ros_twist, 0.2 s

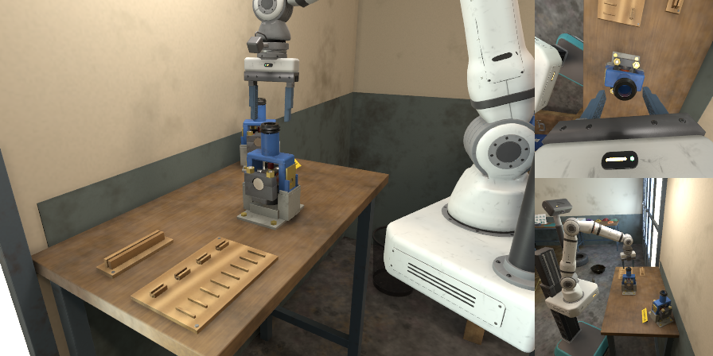R 417 294 244, -3 7 -100, 80 60 2, 67. Base. Camera -253 770 407, 77 -53 -36, -57 -82 -2

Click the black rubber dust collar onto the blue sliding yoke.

twist: {linear: {x: -0.073, y: -0.065, z: 0.129}, angular: {x: 0.00, y: 0.00, z: 0.00}}
gripper: {position: 0.080}
cmd_vel: {linear: {x: 0.000, y: 0.000}, angular: {z: 0.00}}
